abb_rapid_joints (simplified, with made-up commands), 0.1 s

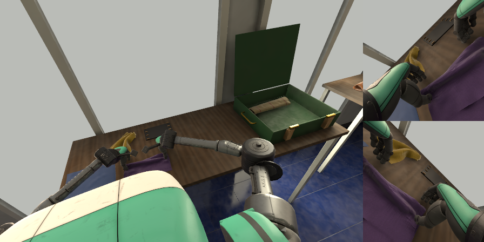R joints 88 39 -90 90 -129 57 -125, 627 -116 17, 4 0 -100, 99 14 4, 45, tips 16 14 124, 21 75 125, 4 74 125, -12 75 122, -28 77 109. L joints 77 32 -75 87 43 -64 49, 630 71 18, 4 -1 -100, -98 17 -4, 44, tips 15 -15 124, 21 -74 126, 4 -74 125, -13 -75 122, -28 -77 109. Torso joints 225. Base. Camera 27 -83 700, 75 -19 -63, -30 -95 -8
T_ROB_R: MoveAbsJ [88.2,39.3,-89.9,90.5,-129.4,57.3,-125.5], v10, fine, tool0;
T_ROB_R: g_MoveTo 45.4;
T_ROB_R: Set_thumb [15.7,14.2,124.2];
T_ROB_R: Set_index [20.7,74.7,125.3];
T_ROB_R: Set_middle [3.8,74.4,125.4];
T_ROB_R: Set_ring [-12.2,75.2,121.6];
T_ROB_R: Set_little [-27.7,76.5,109.1];
T_ROB_L: MoveAbsJ [77.4,31.7,-75.4,87.2,43.3,-64.1,49.2], v10, fine, tool0;
T_ROB_L: g_MoveTo 43.9;
T_ROB_L: Set_thumb [14.8,-15.3,124.0];
T_ROB_L: Set_index [20.8,-74.3,125.9];
T_ROB_L: Set_middle [4.4,-74.2,124.9];
T_ROB_L: Set_ring [-12.6,-74.7,121.9];
T_ROB_L: Set_little [-27.7,-76.9,109.4];
Set_torso [225.1];
Set_base [0.0,0.0,0.0];

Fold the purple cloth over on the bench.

T_ROB_R: MoveAbsJ [88.2,39.1,-89.9,90.1,-129.2,57.2,-125.7], v20, fine, tool0;
T_ROB_R: g_MoveTo 41.7;
T_ROB_R: Set_thumb [13.7,18.2,124.2];
T_ROB_R: Set_index [20.7,74.6,125.3];
T_ROB_R: Set_middle [3.8,75.2,125.2];
T_ROB_R: Set_ring [-12.1,75.3,121.6];
T_ROB_R: Set_little [-27.6,76.6,109.1];
T_ROB_L: MoveAbsJ [77.4,31.7,-75.4,87.1,43.3,-64.0,49.1], v20, fine, tool0;
T_ROB_L: g_MoveTo 43.7;
T_ROB_L: Set_thumb [14.8,-15.9,124.9];
T_ROB_L: Set_index [20.8,-74.2,125.9];
T_ROB_L: Set_middle [4.4,-74.3,124.8];
T_ROB_L: Set_ring [-12.7,-74.9,121.9];
T_ROB_L: Set_little [-27.8,-77.2,109.7];
Set_base [0.0,0.1,0.0];
